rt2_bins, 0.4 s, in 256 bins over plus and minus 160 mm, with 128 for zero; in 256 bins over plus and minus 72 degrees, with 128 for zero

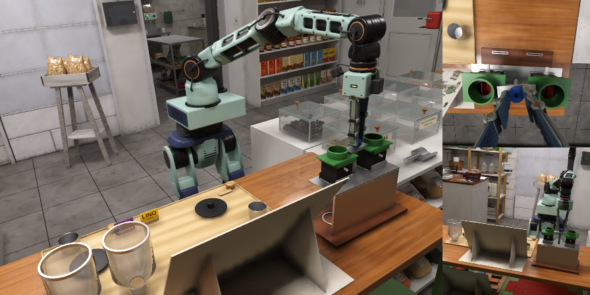R 685 129 263, 0 0 -100, -29 96 0, 27. Base. Camera 1256 -618 647, -80 45 -41, 52 85 -8

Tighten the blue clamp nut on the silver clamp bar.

0 128 128 128 128 128 128 185 128 128 128
